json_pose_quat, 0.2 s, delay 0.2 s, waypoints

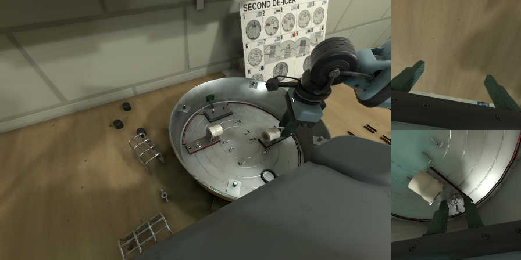R 347 -402 43, 1 0 -100, 81 -59 1, 28. L 342 412 149, 0 -1 -100, 0 -100 1, 110. Base. Head -26 52. Camera 193 -33 413, 56 -27 -78, -43 -90 0
{"right": {"position": [0.347, -0.402, 0.043], "rotation": [0.003, 0.890, 0.455, 0.001], "gripper": 0.028}, "left": {"position": [0.342, 0.412, 0.149], "rotation": [0.005, 1.000, 0.001, 0.000], "gripper": 0.110}, "base": [0.000, 0.000, 0.000], "head": [-0.449, 0.902]}

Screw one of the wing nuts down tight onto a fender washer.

{"right": {"position": [0.347, -0.402, 0.054], "rotation": [0.003, 0.861, 0.509, 0.001]}, "left": {"rotation": [0.000, 1.000, 0.000, 0.000]}, "head": [-0.447, 0.902]}
